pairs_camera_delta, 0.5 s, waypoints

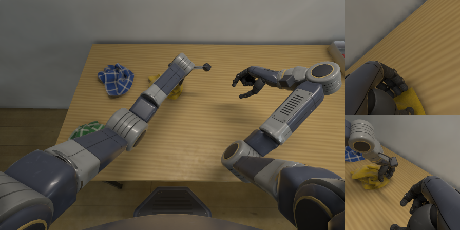R 244 -93 625, -45 47 76, -39 -87 30, 21, tips 15 21 124, 15 72 125, 6 43 75, -10 40 66, -21 39 60. L 37 -176 837, -3 48 88, 5 88 -48, 29, tips 15 -25 124, 21 -69 125, 4 -69 125, -13 -70 122, -28 -72 109. Base. Head 0 60. Camera 1479, 0 -49 -87

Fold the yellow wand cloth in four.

R: position x=+0 y=+0 z=+0 grip=-1 thumb thumb_x=+0 thumb_y=+0 thumb_z=+0 index index_x=+0 index_y=+0 index_z=+0 middle middle_x=+0 middle_y=+0 middle_z=+0 ring ring_x=+0 ring_y=+0 ring_z=+0 little little_x=+0 little_y=+0 little_z=+0 | L: position x=+2 y=+9 z=+19 rotation rx=-0.2 ry=-1.1 rz=-3.9 grip=+1 thumb thumb_x=+0 thumb_y=+0 thumb_z=+0 index index_x=+0 index_y=+0 index_z=+0 middle middle_x=+0 middle_y=+0 middle_z=+0 ring ring_x=+0 ring_y=-1 ring_z=+0 little little_x=+0 little_y=+0 little_z=+0 | base forward=+0 left=+0 turn_left=+0.0 | head pan=-0.1 tilt=+0.0
